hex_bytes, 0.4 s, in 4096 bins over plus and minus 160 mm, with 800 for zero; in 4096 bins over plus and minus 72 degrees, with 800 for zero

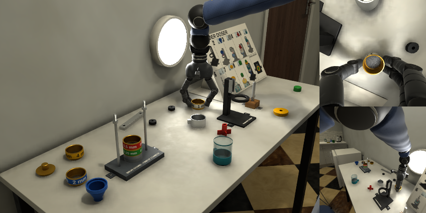R 149 574 1325, 0 100 0, -97 0 25, 51, tips 0 -37 176, 15 36 178, -15 37 178. Base. Camera 604, -1 41 91, 100 2 0

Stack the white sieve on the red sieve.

7FD8017D4800800800C828008D37B080075F7CE8007577CF800800800
